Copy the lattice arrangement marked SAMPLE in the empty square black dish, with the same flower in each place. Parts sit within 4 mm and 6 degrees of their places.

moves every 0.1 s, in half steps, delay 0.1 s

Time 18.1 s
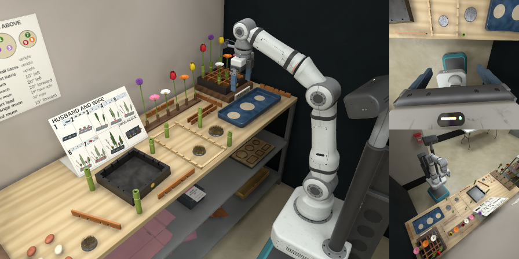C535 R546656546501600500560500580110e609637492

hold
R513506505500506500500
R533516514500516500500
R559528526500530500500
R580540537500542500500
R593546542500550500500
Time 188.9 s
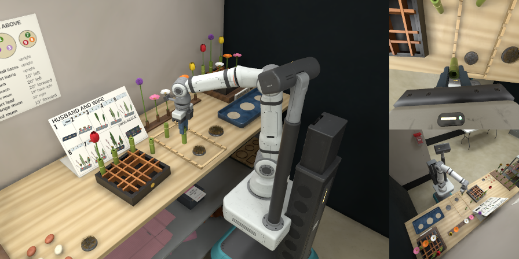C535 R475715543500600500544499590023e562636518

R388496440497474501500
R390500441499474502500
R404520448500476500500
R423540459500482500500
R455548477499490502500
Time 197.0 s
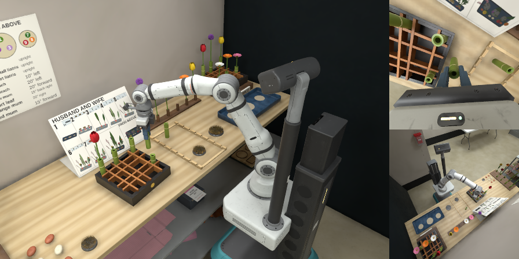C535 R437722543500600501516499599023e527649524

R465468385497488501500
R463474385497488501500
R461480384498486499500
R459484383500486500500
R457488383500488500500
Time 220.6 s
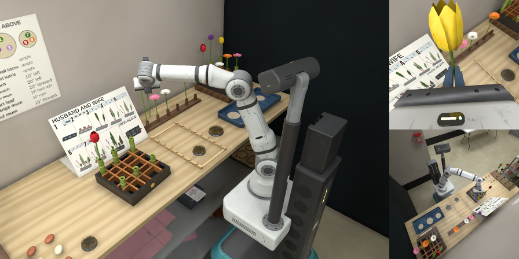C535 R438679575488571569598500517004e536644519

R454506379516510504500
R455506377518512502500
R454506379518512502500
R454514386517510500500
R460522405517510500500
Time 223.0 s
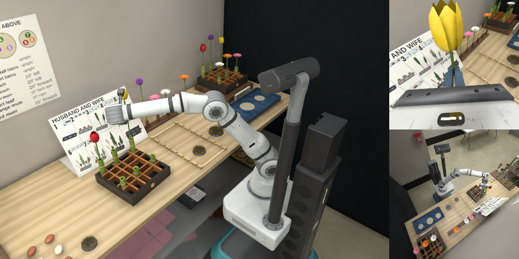C535 R420690551497552585600500503004e515657508

R500522500
R500522500
hold
R501504498
hold
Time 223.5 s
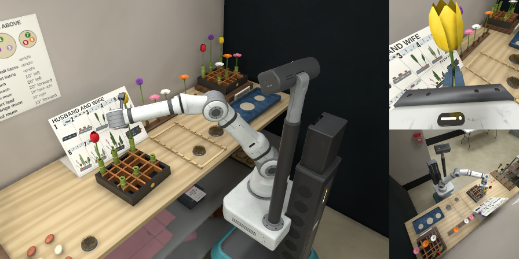C535 R420694551497552586600500504004e515657508

hold
R500522500500500500509
R500546500
R497566501501500498500
R498570499499502497509
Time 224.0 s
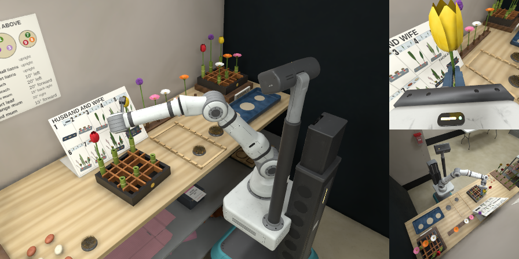C535 R420704551497551586600499504005e514658508

R498572499499500497500
R498570499499500497500
R498560499501500498509
R498548499501500498500
R500528500
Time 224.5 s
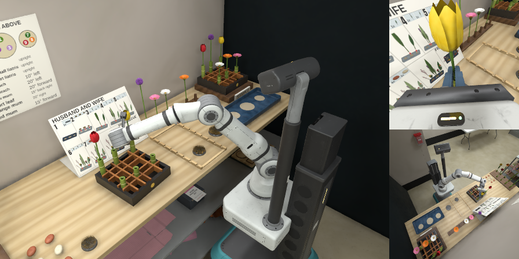C535 R420718550499551586600497503005e510661507

R500514500500500500521
R500506500
hold
hold
hold
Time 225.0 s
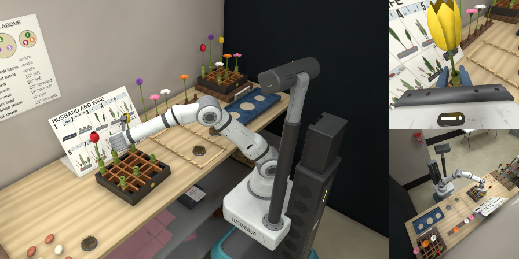C535 R420721550499551586600497503026e509662507

hold
hold
hold
hold
hold
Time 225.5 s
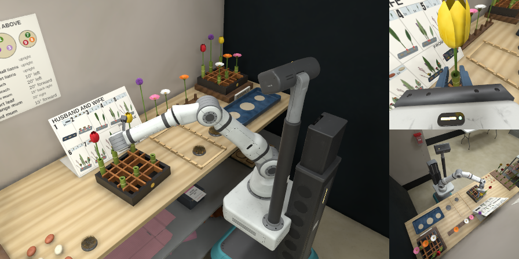C535 R420721550499551586600497503026e509662507

hold
hold
hold
hold
R501500473
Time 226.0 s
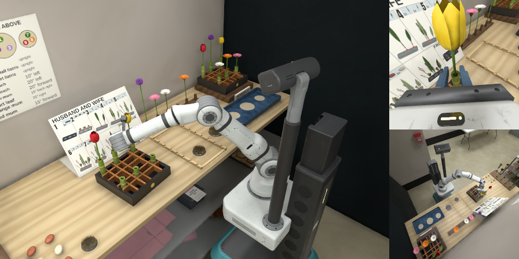C535 R420721550499551586600497503026e509662507

R504498448498498499510
R521496448498494499500
R543492475496490501500
R568488523491482501500
R586486563487474500500
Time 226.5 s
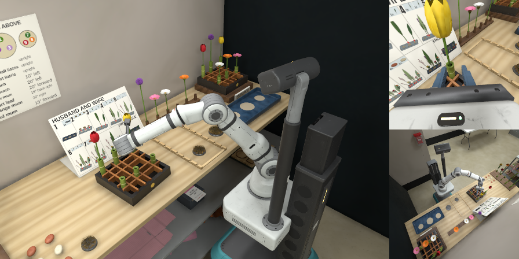C535 R430719546490555583599498514036e519654506

R596484588487472500500
R593486589486470497500
R580490595486468497500
R562496605486468497500
R525512613486470497500
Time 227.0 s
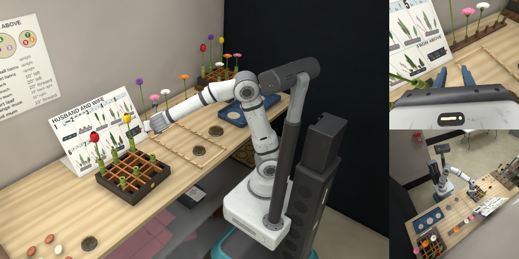C535 R450717571470565570591499541036e549639517

R488528617489474496500
R462528612492480497500
R452520602494488498500
R450510592496494499500
R450506586500496500500
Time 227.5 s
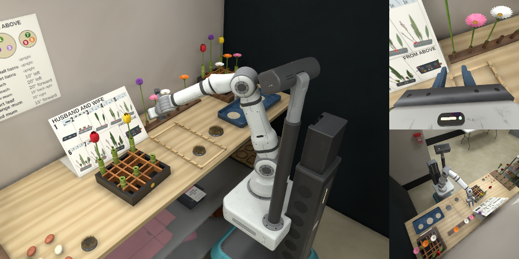C535 R441722595462570561585500552036e542642528

R458502570
R466500552
R480500527500500500500
R492500510
hold
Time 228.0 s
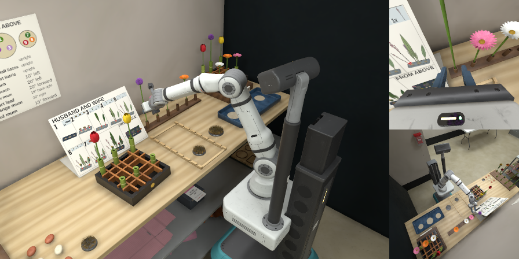C535 R434723607462570561585500553036e535647534

hold
hold
hold
hold
R492500516
R484500532
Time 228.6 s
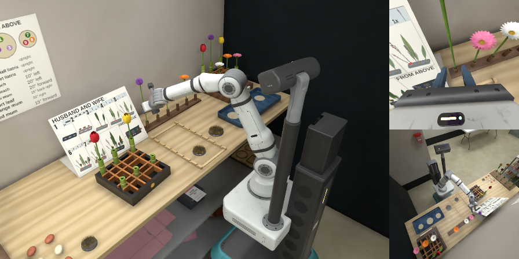C535 R434722608462569561585500553036e534647534

R476502542
R477498541
R481498534
R484498526
R491500514
